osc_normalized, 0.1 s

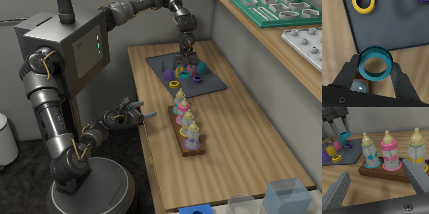R 400 4 964, 52 83 -19, 85 -53 0, 88. L 464 385 952, 0 0 -100, 94 33 0, 53. Base. Camera 854 -1061 1855, -27 75 -61, 94 35 1

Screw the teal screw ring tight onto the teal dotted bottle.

[0.000, 0.000, 0.000, 0.000, 0.000, 0.000, -0.60, 0.025, -0.137, 0.059, 0.002, 0.002, 0.179, 0.19, 0.000, 0.000, 0.000]
